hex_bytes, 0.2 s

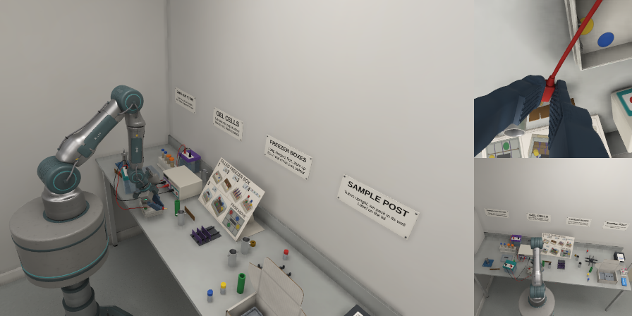R -334 983 1295, 41 89 20, -1 -21 98, 11. Base. Camera 1920, 4 45 89, 100 -8 0

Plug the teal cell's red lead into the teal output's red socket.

8769737276F88836A6FFF800800800
